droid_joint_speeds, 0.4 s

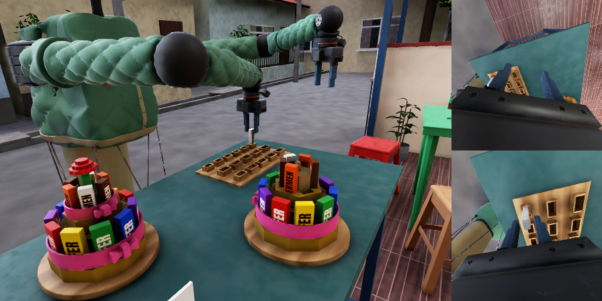R joints 91 -4 -99 104 -92 81 20, 505 316 88, 0 0 -100, 100 -4 0, 32. L joints 97 64 -87 104 -85 98 -82, 749 424 266, 0 0 -100, 85 -53 0, 62. Torso joints 625. Base. Camera 1057 -617 391, -56 76 -34, 81 58 -4

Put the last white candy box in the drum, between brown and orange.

[-0.01, 0.00, -0.01, 0.00, -0.01, -0.01, 0.00, 0.71, 0.00, 0.00, 0.00, 0.00, 0.00, 0.00, 0.00, 0.43, 0.000, 0.000, 0.000, 0.000]
